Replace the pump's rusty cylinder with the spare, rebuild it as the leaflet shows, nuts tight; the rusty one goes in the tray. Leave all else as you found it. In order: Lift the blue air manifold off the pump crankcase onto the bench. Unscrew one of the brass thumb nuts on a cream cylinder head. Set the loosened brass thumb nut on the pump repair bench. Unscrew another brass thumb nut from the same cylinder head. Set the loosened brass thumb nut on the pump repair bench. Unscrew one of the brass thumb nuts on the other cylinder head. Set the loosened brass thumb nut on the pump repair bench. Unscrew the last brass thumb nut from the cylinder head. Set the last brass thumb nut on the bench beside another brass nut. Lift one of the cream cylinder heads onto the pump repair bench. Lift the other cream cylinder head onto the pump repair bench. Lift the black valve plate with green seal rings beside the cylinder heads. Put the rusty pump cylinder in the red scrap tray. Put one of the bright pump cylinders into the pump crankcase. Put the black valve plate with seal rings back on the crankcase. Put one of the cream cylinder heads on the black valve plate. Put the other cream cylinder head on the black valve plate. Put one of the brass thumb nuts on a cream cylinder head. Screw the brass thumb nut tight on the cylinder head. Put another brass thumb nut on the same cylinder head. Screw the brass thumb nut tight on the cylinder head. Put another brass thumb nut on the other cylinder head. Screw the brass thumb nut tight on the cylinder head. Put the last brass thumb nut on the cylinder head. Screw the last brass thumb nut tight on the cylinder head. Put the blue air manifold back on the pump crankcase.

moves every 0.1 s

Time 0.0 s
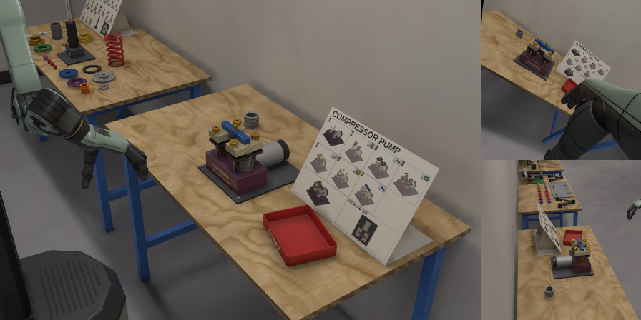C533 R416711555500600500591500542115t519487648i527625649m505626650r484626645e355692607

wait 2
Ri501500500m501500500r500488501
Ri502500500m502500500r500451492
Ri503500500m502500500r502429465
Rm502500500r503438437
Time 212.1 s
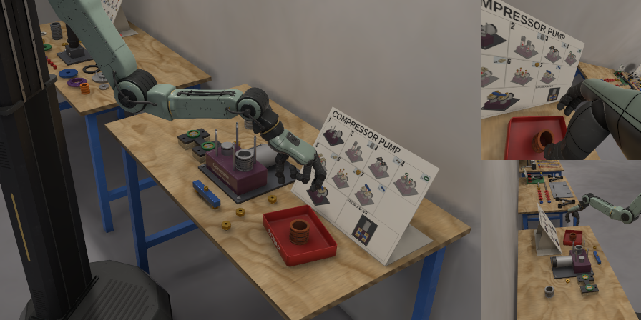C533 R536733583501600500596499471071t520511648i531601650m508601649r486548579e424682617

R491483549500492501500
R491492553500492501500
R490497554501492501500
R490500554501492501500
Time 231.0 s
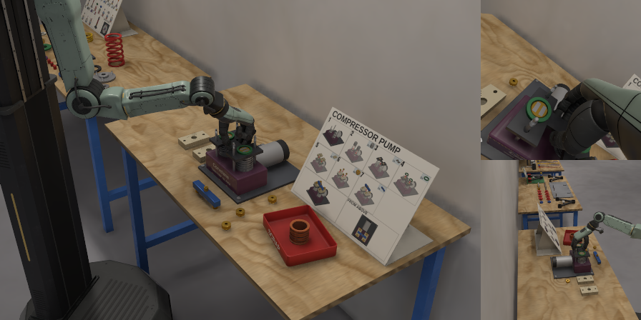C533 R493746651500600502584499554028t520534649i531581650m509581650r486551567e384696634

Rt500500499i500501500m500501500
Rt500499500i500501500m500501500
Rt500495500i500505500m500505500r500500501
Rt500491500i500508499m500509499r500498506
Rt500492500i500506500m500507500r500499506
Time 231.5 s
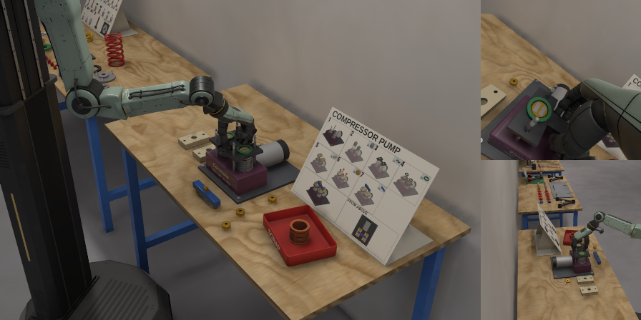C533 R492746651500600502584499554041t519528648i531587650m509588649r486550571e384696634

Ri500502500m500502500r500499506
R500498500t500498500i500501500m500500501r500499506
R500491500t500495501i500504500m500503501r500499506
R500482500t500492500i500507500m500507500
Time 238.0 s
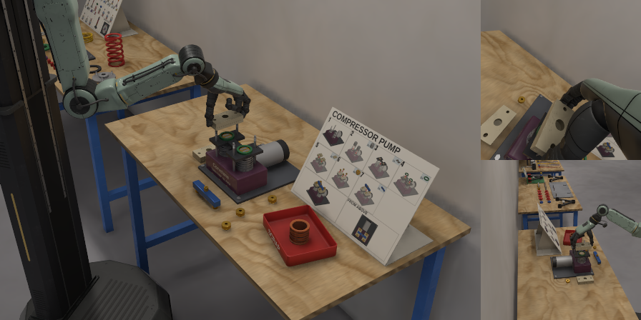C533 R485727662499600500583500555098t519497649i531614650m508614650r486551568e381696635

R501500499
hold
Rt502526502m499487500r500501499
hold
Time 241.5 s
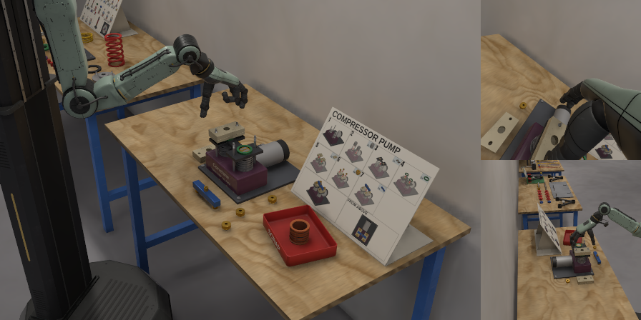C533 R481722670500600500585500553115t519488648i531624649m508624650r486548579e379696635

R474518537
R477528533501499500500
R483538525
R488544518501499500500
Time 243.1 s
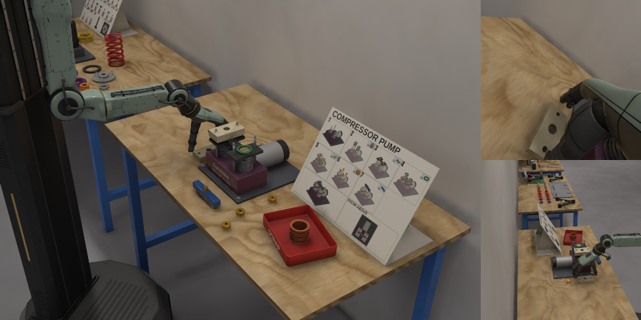C533 R469766688500600500584500555115t519488648i531624649m508624650r486548579e369696631

hold
R501503500
R501507499
R500510499
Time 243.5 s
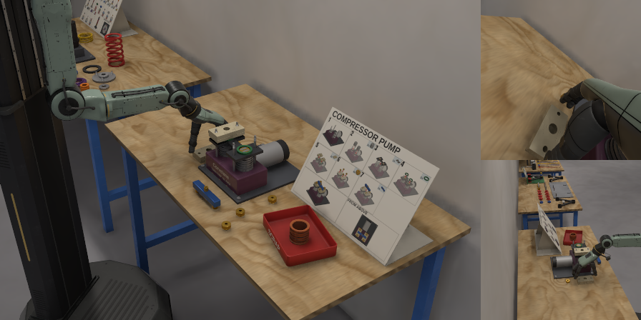C533 R469767688500600500583500555115t519488648i531624649m508624650r486548579e370696632

R500512500t500505501i500497501m500499500
R500514501t500509501i500493501m500496500
R500515500i500490501m500492500
R500509500t500505500i500490500m500490500
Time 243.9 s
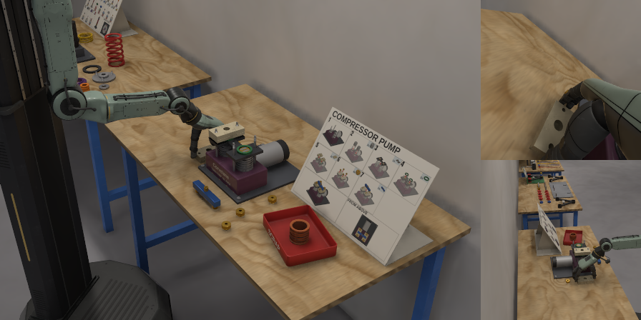C533 R469773688500600500583500555104t519496649i531618651m508620650r486548579e371696632

R500502500i500503499m500490500
Rt500510502i500500501m500499500r500500499
Rt501521502i499495501m500497500r500500497
R500499500t501530502i499487502m500492500r500500496
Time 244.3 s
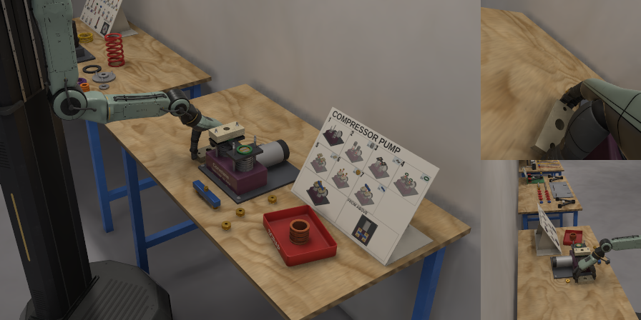C533 R469774688500600500583500555100t519498649i531618651m508617650r486549578e371696632

R500493500t501526501m500489500
R501484500t501526501i499486502m500486500r500500497
R500471500t501525500r500500497
R500460500r500500497
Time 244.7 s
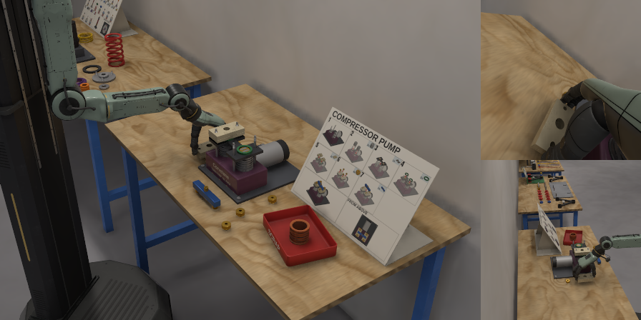C533 R469767688500600500583500555098t520500649i530617650m508617650r486549574e369696631

R500453500r500501497
R501450498r500501497
R504449494
R508451489r500501497
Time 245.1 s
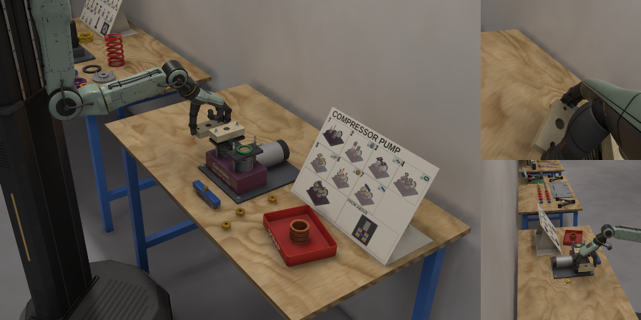C533 R470746686500600500583500555098t520499649i530617650m508617650r486550570e368696631

R513455482
R518461474
R523471466t500526501i500487502r500502499
R526479462500501500500
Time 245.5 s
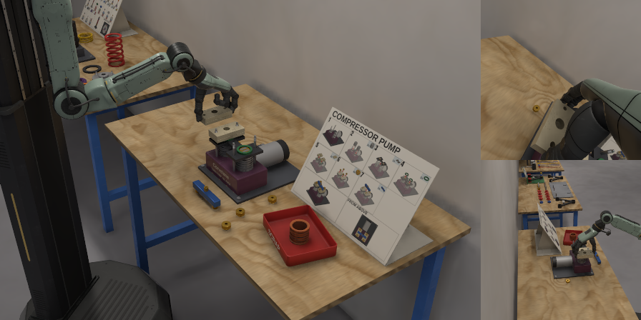C533 R477730676500600501583499555098t520500649i530617650m508617650r486551568e374696634

R528488459
R528494457
R528497457
R528499458
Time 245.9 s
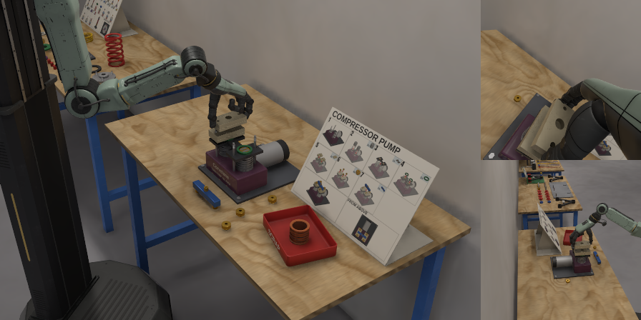C533 R489726657500600501584499555098t519499649i531617651m508617650r486552568e384696635

R527499459
R524499463
R517501474
R508502486
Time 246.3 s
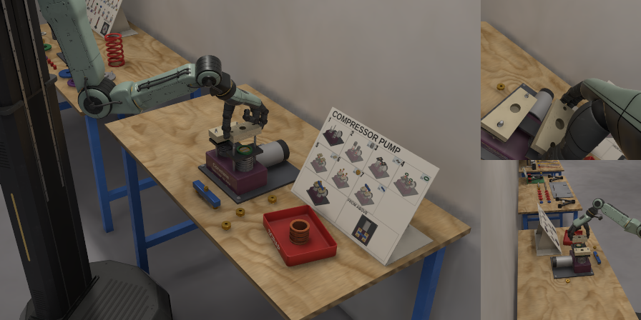C533 R499727642500600501584499555098t519499649i531617651m508617650r486552568e395694632

R503501494
hold
hold
R500502500499501500500
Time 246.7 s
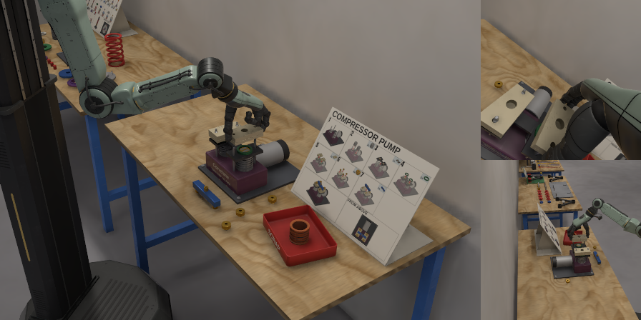C533 R500727640500600501584500555098t519499649i531617651m508617650r486552568e395694631

R500505499
R500508499
R500511500
R499515500
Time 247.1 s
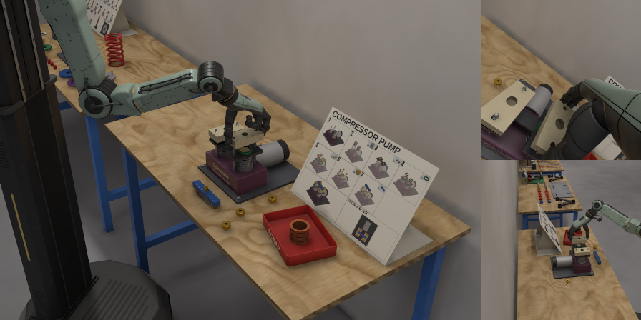C533 R500731640500600500584500554098t519499649i531617651m508617650r486552568e394694632

R499516500t502526500
R500514500
R500511500
R500506500
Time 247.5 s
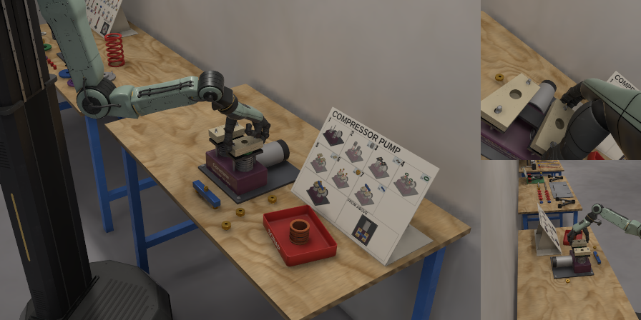C533 R500738640500600500584500554098t520500649i531617651m508617650r486552568e393695632

hold
R500501500
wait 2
R500500500t500513501i499493501m500493500
R500499500t499500500i500499500m500499500
Rt500499500i500501500m500501500
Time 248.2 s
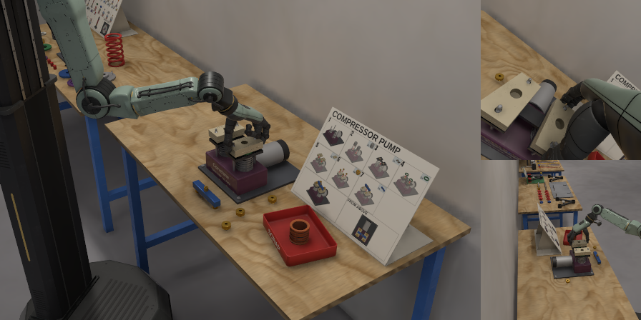C533 R500738640500600500584500554100t520498649i531617650m508617650r486552568e393695632

hold
Rt501500500i500501500m500501500
Ri500501500m500501500
Rt500496500i500504500m500505500r500500501
Rt500491499i500506499m500508500r500498505
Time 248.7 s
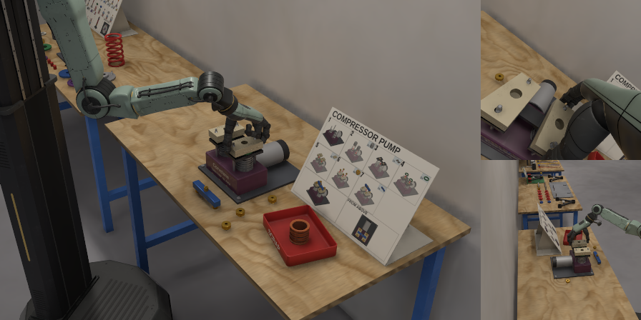C533 R500738640500600500584500554108t520494649i531622650m508621650r486552568e393695632

Rt500491499m500506500r500499506
Rt500495499m500502500r500499506
R500499500r500499506
R500493500r500498505
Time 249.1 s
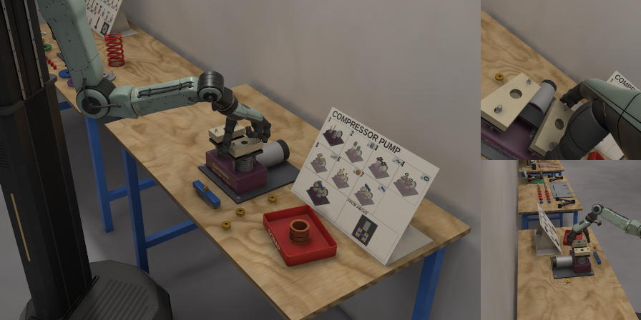C533 R500738640500600500584500554115t520488648i531623650m508625650r486550576e393695632

R500485500r500498504
R500478500r500499503
R500475500t500506501i500499500m500499500
R500474498500499500500t500510501i500495500m500495500
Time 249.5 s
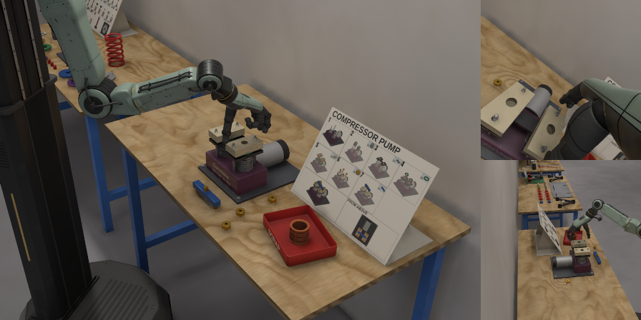C533 R500728640501600500584500554113t520491648i531620651m508625650r486548580e395694632

R499476495500498501500t500512501i500493500m500492500
R498482488500496501500t499512501i500493499m500490500
R499488480500495500500t499511500i500496498m500489500
R498495476501495500500t499511500i500495499m500489500
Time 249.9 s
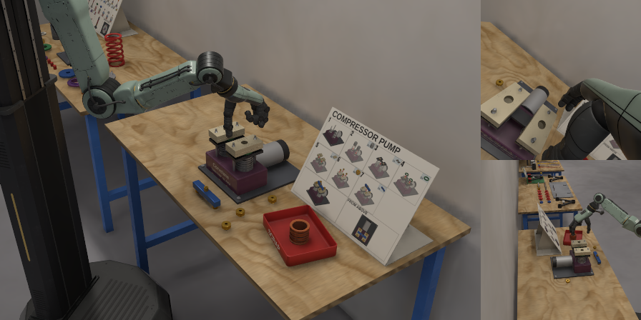C533 R499721633501600500581499559087t519505649i531611650m508612650r486549580e398693630

R497499474500495501500t500511500i500494500m500489500
R498501473500496501500t500511500i500491500m500489500
R498502474500496500500t500510500i500490500m500489500
R498505475500495500500t500508500i500490500m500489500
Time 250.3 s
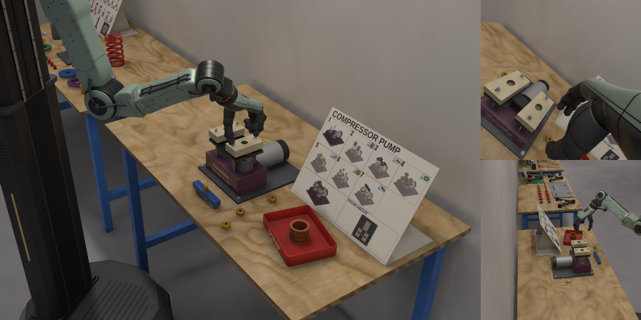C533 R498721622501600500576499565063t519518649i530601650m508598650r486549580e401693626

R498506475500495500500t500508500i500490500m500489500
R498509475499495501500t500508500i500490500m500489500
R498512476499496501500t500502500i500489500m500495500
R498514479500496500500t500502500i500494500m500495500
